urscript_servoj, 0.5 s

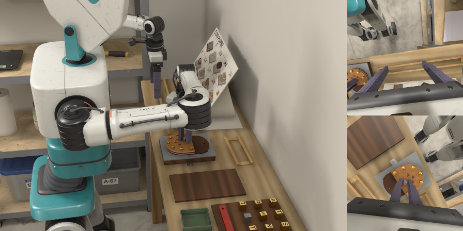R joints 95 6 -97 92 -85 83 -143, 405 41 59, 0 0 -100, -75 67 0, 20. L joints 109 75 -99 127 100 -95 49, 344 315 127, 0 0 -100, 5 100 0, 120. Torso joints 384. Base. Camera 102 -1215 957, 17 83 -53, 98 -20 0
servoj([1.6561, 0.1059, -1.7000, 1.6010, -1.4881, 1.4483, -2.4991]) # right
rq_move(216) # right
servoj([1.9049, 1.3155, -1.7273, 2.2120, 1.7403, -1.6537, 0.8469]) # left
rq_move(15) # left
set_torso([0.384])
set_base([0.000, 0.000, 0.0000])

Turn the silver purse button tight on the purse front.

servoj([1.6621, 0.1048, -1.7067, 1.6009, -1.4825, 1.4422, -2.1059]) # right
rq_move(255) # right
set_base([0.000, 0.000, -0.0002])
